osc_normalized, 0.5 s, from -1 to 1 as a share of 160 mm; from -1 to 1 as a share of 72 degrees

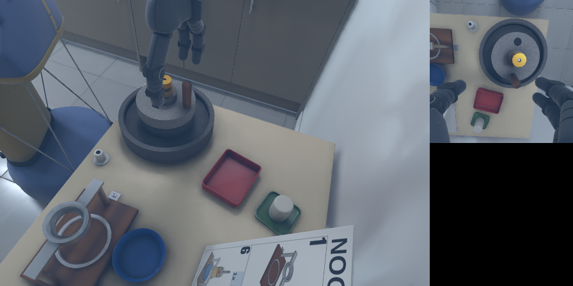R 637 -444 228, 0 0 -100, 37 93 -1, 120, tips 0 -74 177, 15 68 178, -15 68 178. Camera 679 -870 577, 7 60 -80, 100 -2 8

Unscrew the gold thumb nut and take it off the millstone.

[-0.085, 0.152, 0.082, -0.004, 0.000, -0.291, -0.11, 0.000, 0.084, 0.002, 0.000, -0.112, 0.000, 0.000, -0.112, 0.000]
